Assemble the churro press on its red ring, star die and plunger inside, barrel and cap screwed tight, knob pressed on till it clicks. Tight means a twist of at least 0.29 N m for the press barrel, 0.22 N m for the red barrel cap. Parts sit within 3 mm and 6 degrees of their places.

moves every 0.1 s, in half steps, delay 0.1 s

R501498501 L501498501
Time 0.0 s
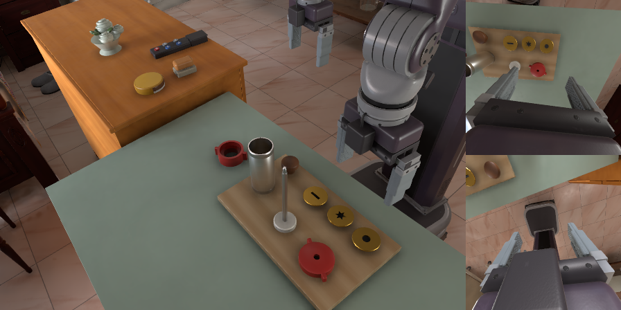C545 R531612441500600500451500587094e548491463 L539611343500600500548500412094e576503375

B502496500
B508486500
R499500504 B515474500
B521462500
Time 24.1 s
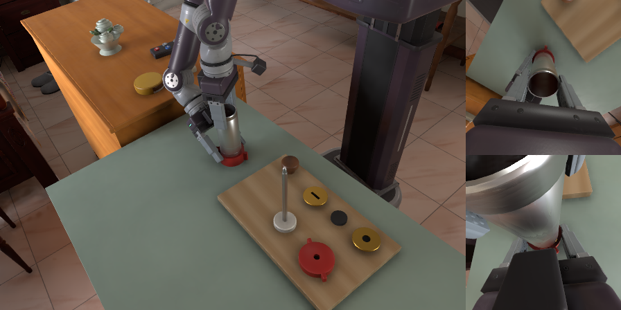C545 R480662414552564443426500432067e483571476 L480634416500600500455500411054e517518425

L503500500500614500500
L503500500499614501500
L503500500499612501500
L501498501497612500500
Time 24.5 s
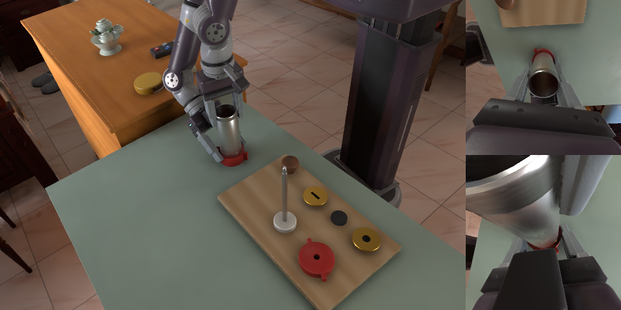C545 R481662414552564444426500432067e483571476 L480634416500600500404500473054e517518425

L500498500497614500500
L501500499500614500500
L503500500500614500500
L503498500499612501500
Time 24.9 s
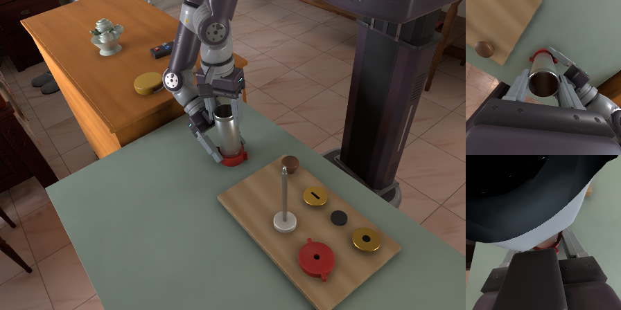C545 R480662414552564444426500433067e483571476 L480634416500600500415500553054e517518425

L501498501499578501500
L500498500500532500500
hold
hold
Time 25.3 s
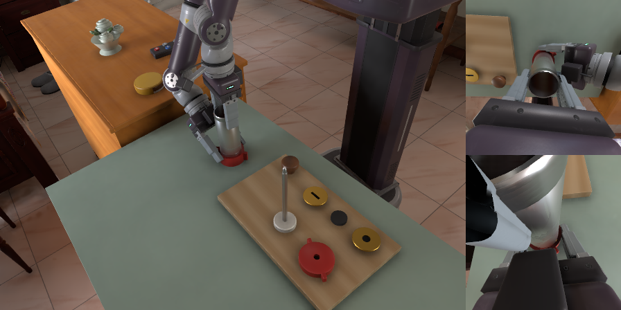C545 R480662414552564443426500433067e483571476 L480634416500600500456500590054e517518425

L501498501500500500524
hold
hold
hold
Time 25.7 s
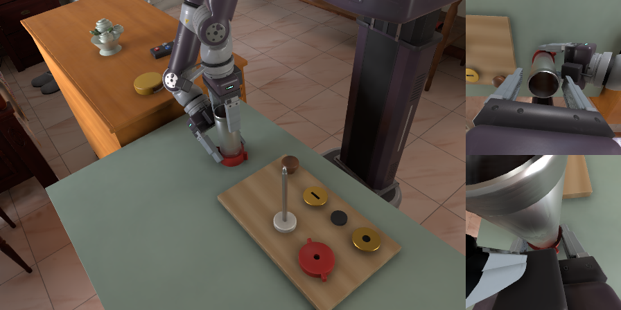C545 R480662414552564443426500432067e483571476 L480634416500600500456500590078e517518425

L501498501500496500500
L501498501499462501500
L501498501499416501500
L503498500500390500500
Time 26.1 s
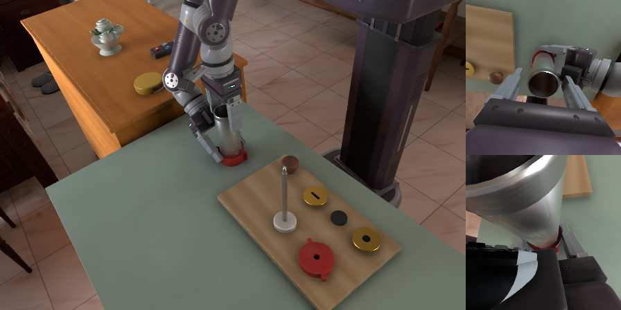C545 R480662414552564443426500432067e483571476 L480634416500600500440500580078e517518425

L503498500500382500500
L501498501500382500500
L503498503500382500500
L503498503500384500500
